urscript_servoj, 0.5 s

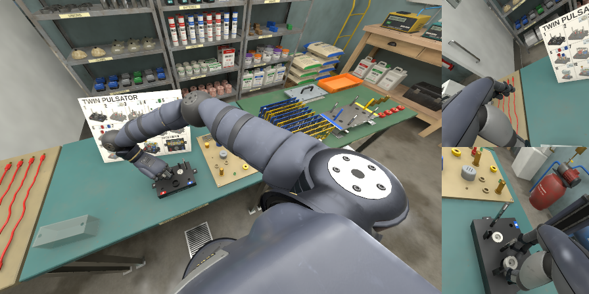R joints 85 0 -115 57 -66 102 27, 493 -53 50, 2 -5 -100, -88 -48 1, 17, tips 16 29 125, 24 61 126, 7 62 125, -10 43 56, -22 42 51. L joints 78 49 -47 104 62 -98 40, 574 265 348, 0 0 -100, -100 0 0, 96, tips 15 12 123, 21 -106 124, 4 -106 125, -13 -107 122, -28 -104 102. Torso joints 706. Base. Head -39 51. Camera 110 -48 604, 49 -40 -78, -63 -78 0
servoj([1.4875, -0.0015, -2.0036, 0.9976, -1.1501, 1.7725, 0.4716]) # right
rq_move(209) # right
set_thumb([0.016, 0.029, 0.125]) # right
set_index([0.024, 0.061, 0.126]) # right
set_middle([0.007, 0.062, 0.125]) # right
set_ring([-0.010, 0.043, 0.056]) # right
set_little([-0.022, 0.042, 0.051]) # right
servoj([1.3661, 0.8603, -0.8191, 1.8066, 1.0769, -1.7189, 0.7046]) # left
rq_move(0) # left
set_thumb([0.015, 0.012, 0.123]) # left
set_index([0.021, -0.106, 0.124]) # left
set_middle([0.004, -0.106, 0.125]) # left
set_ring([-0.013, -0.107, 0.122]) # left
set_little([-0.028, -0.104, 0.102]) # left
set_torso([0.706])
set_base([0.000, 0.000, 0.0000])
set_head([-0.6781, 0.8899])

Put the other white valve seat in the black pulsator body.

servoj([1.4627, -0.0122, -2.0123, 0.9708, -1.1641, 1.7576, 0.4571]) # right
rq_move(248) # right
set_thumb([0.017, 0.042, 0.121]) # right
set_index([0.023, 0.053, 0.123]) # right
set_middle([0.007, 0.058, 0.123]) # right
set_ring([-0.011, 0.044, 0.055]) # right
set_little([-0.021, 0.041, 0.052]) # right
servoj([1.3659, 0.8599, -0.8194, 1.8055, 1.0767, -1.7184, 0.7040]) # left
set_base([0.000, 0.000, 0.0001])
set_head([-0.6751, 0.8892])
